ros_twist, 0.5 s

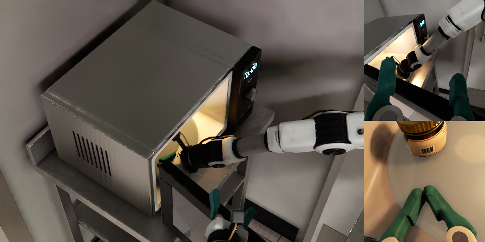R 687 81 14, 77 25 -59, 32 -95 2, 0. L 387 232 287, 39 -90 -18, -86 -29 -42, 72. Camera 145 758 1253, 37 -52 -77, -82 -58 0

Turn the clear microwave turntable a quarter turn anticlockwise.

right_twist: {linear: {x: -0.038, y: -0.104, z: -0.001}, angular: {x: 0.00, y: 0.01, z: -0.22}}
right_gripper: {position: 0.000}
left_twist: {linear: {x: 0.000, y: 0.000, z: 0.000}, angular: {x: 0.00, y: 0.00, z: 0.00}}
left_gripper: {position: 0.072}
